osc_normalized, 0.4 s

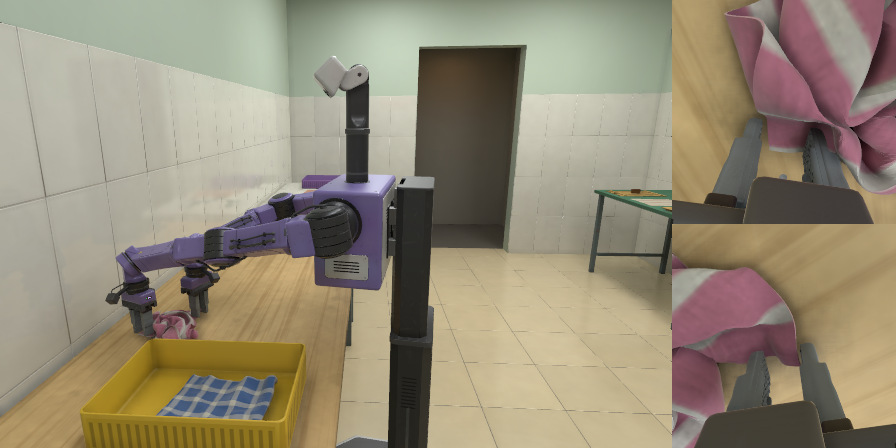R 555 8 21, 0 0 -100, -21 -98 0, 27. L 661 143 14, -4 1 -100, -95 30 4, 36. Base. Camera -159 1142 616, 22 -95 -24, -97 -23 -1

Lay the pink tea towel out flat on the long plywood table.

[0.006, -0.015, -0.005, 0.000, 0.000, 0.000, 0.88, 0.000, 0.000, 0.000, 0.000, 0.000, 0.000, 0.24, 0.000, 0.000, 0.000]
